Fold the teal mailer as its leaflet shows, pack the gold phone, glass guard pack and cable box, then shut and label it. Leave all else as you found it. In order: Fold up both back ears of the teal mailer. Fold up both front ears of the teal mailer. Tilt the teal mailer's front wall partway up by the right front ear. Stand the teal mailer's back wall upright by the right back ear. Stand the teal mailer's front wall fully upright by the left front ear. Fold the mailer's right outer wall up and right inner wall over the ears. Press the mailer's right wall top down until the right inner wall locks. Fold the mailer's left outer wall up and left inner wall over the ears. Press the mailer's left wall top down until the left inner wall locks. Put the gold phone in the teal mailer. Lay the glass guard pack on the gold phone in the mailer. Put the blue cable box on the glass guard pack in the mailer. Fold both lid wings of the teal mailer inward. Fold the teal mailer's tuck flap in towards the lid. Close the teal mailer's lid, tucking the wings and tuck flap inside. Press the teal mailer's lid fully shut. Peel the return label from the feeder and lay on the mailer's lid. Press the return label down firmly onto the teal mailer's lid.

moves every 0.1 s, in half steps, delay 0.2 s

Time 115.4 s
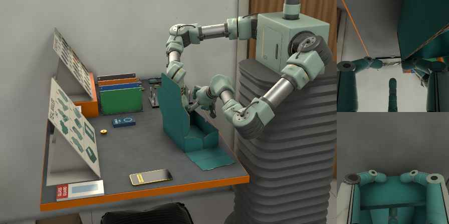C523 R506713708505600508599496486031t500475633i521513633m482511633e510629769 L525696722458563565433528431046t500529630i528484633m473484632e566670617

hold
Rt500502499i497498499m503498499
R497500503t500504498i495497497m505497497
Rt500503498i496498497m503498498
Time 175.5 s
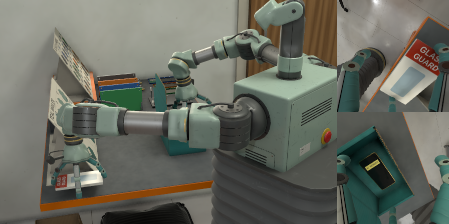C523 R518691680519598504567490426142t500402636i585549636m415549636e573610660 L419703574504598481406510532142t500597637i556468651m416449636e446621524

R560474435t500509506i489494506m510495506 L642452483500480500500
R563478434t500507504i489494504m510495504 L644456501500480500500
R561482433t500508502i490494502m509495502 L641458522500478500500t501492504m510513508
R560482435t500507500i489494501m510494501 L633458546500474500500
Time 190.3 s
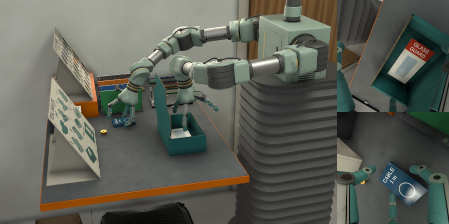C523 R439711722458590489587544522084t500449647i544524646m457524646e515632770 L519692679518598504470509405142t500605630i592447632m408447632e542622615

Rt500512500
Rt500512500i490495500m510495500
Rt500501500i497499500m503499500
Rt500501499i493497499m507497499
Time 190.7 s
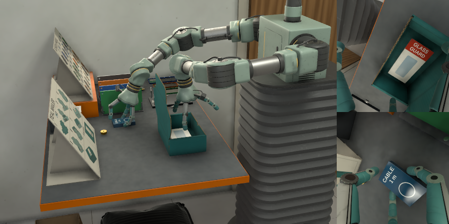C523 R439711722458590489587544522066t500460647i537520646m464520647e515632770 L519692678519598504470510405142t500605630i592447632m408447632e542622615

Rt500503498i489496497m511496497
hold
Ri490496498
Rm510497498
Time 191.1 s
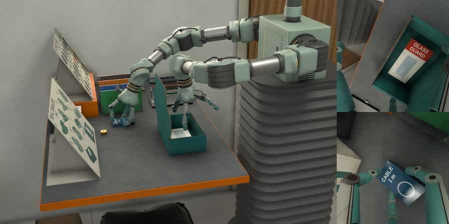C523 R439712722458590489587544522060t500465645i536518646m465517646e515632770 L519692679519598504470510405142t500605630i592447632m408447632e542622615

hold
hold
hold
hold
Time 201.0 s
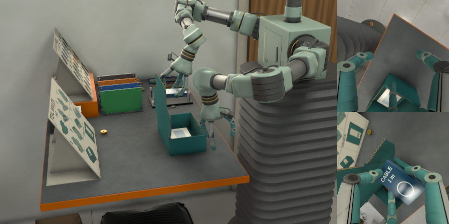C523 R500673695457590492588544517059t500466645i536516646m465516646e515600762 L540690629519598504470510405096t500563647i546474647m454473647e572618573

R520578421 Lt500490500i490506500m510506500
R513542457 Lt500490500i490506500m511506500
R506512487 Lt500490500i489506500m511506500
R503500499499500502500 Lt500488500i489506500m511506500
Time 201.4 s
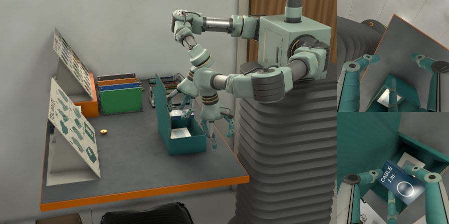C523 R505687678457590493589543516059t500466645i536516646m465516646e513609746 L540690629518598504470510405074t500553647i535480647m464480647e572618573

Lt500488500i491505500m509505500
Lt500488500i495503500m505503500
Lt500487500i497502500m503502500
hold
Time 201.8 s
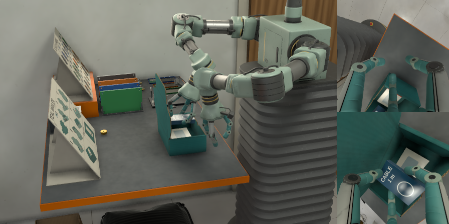C523 R505689676457590492588544516059t500466645i536516646m465516646e513611744 L540690630518598504470510405043t500537647i522487647m478487647e572618573

Lt500497499i494503498m506503498
R499498506 L502498505t500497500i499500500m501500500
Lt500497499i497502499m503502499
Lt500498500i502499501m498499501
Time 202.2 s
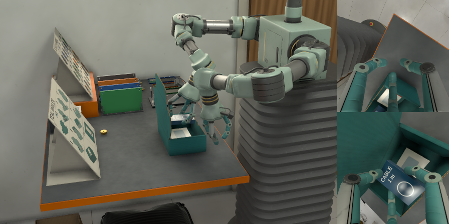C523 R505689676457590492588544516059t500466645i536516646m465516646e513611744 L540690629518598504470510405030t500527646i518489646m482489646e572618573

L501498503t500498500
L501498503
hold
hold
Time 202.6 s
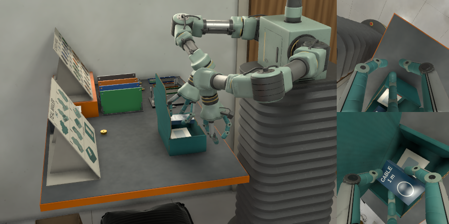C523 R505689676457590492588544516059t500466645i536516646m465516646e513611744 L540690630518598504470510405030t500523646i520489647m480489647e572618573

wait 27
R503526503
R503552503
R505576504
R505580504500498500500
R505564504
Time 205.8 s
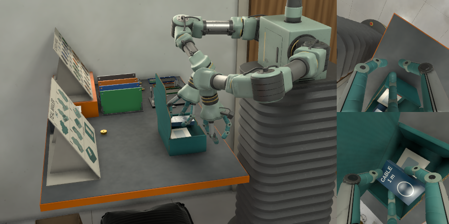C523 R505694677457590492588544516059t500466645i536516646m465516646e513616744 L540690630518598504470510405030t500523646i520489647m480489647e572618573

R503544503
R503524503
R501512503
Rt500497501i494500499m506500499
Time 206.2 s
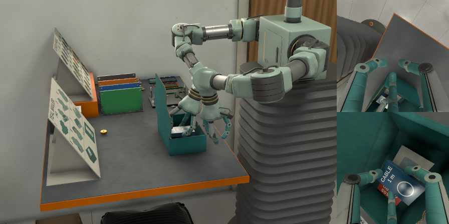C523 R505704677457590492588544517059t500466645i536516646m465516646e513622743 L540690630518598504470510405030t500523646i520489647m480489647e572618573

Rt500491501i501504500m499504500
Rt500488502i505507501m495507501
Rt500490501i505507501m494507501
Ri505505500m495505500
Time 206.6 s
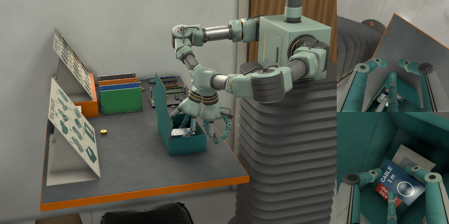C523 R505706677457590492588544517062t500462646i536518646m464517646e513624743 L540690630518598504470510405030t500523646i520489647m480489647e572618573

Ri503503500
Rm497503500
hold
hold
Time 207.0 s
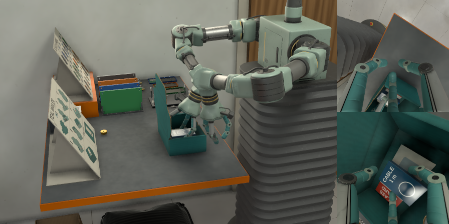C523 R505706677457590492588544517079t500453647i541524646m459523646e513624743 L540690630518598504470510405030t500523646i520489647m480489647e572618573

R504466502i502502500e498472499
R504432502m498503500
R502402501i501500500m500501500
R502392505500496500500t500504500i497498500m503498500 L501494503502506501500
R500390515510472498500t500512500i490494500m510493500 L496484505509540504500
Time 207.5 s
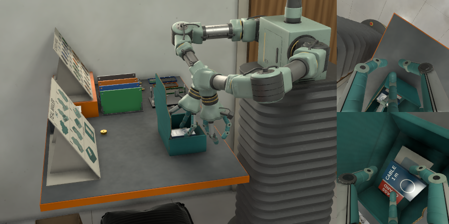C523 R505700677457590492588544517081t500453647i542525647m457525647e513620743 L540690630519598504470510405030t500523646i520489647m480489647e572618573

R494390528520444496500t500512500i490494500m510493500 L489472506520580509500
R484388545527424494500t500512500i490494500m510494500 L474460508527612514500
R475386557527416494500t500512500i490494500m510494500 L460454511529626518500
R466392566526410496500t500512500i490494500m511494500 L449452512529630519500
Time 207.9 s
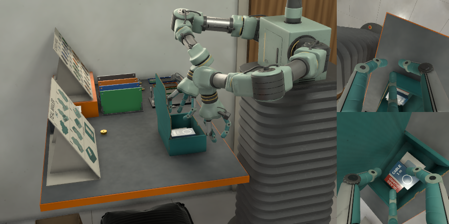C523 R504680680461591490582540541058t500465647i533519647m467519647e514602751 L538687630517598507439515422030t500523646i520489647m480489647e572616573

R460404570526406496500t500506500i490494500m510494500 L443454514528632521500
R455424570525402498500t500504500i496497500m505497500 L441456513526632525500
R453442565522400499500t500501500i498499500 L442460511525632527500e483468519
R456462559520398500500t500507498i494496497m507496497 L446462508523632528500e483472519
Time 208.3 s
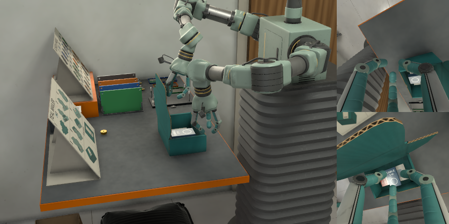C523 R499666689468594486556531577035t500476647i523513647m478513647e518592763 L530681632513599511404515476030t500523646i520489647m480489647e571611574

R457476553519396502500t500501500i498499500m502499500 L450462508522632530500
R460488546516396503500t500499500 L452462509519632531500
R460494539513396506500 L454462510518632534500
R464496532510396507500 L454460510517632536500
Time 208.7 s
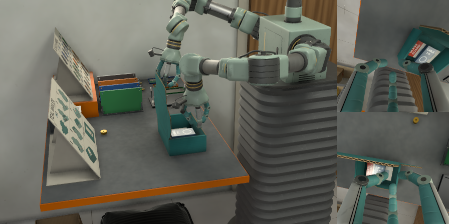C523 R491660698478596481505521598027t500479646i519511646m481511646e522587775 L521675633508598517413499548030t500523646i520489647m480489647e569606577

R467498529507396508500 L455458508516632538500
R470494524505396509500 L452454509513632539500
R474490519504396511500 L449452510511632540500
R476486515501396512500 L447450511510630542500
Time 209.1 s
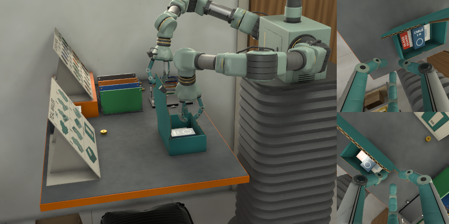C523 R485660704488596476444514582030t500477646i520512647m480511647e522590781 L512668635502597523479478595030t500523646i520489647m480489647e567603579

R479484512499396513500 L444452512509630543500
R482484510496396514500 L442456511507630547500
R486484507493396515500 L444462512505630548500
R489492506491396516500 L454474510504628550500
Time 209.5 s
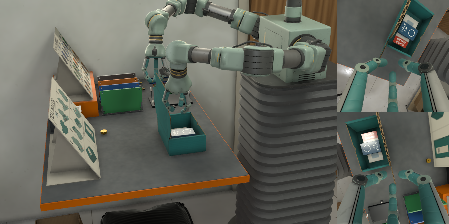C523 R481658706498596471408509537030t500477646i520512647m480511647e522593781 L502660637498596528553477582030t500523646i520489647m480489647e564601583

R494498504488402517500 L466488507502620549500
R497500503490430513500 L481496503501588536500
hold
hold
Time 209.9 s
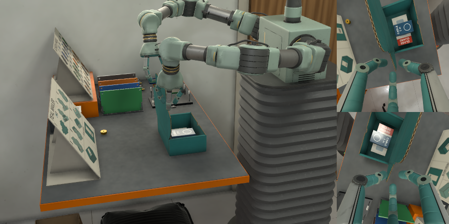C523 R479657707507594467401502485030t500477646i520512647m480511647e521596781 L495657638493594533595496530030t500523646i520489647m480489647e562602585

L502498501
R504498500500498500500
hold
hold
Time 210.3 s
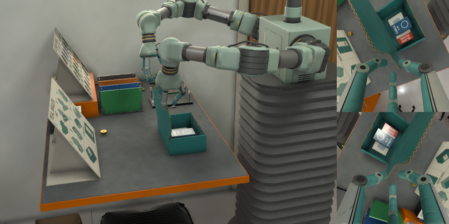C523 R479657707507594466402500479030t500477646i520512647m480511647e521596781 L495657638493594534598500522030t500523646i520489647m480489647e562602585

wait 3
R504496500 L504496500
R505496498
hold
L504498500
hold
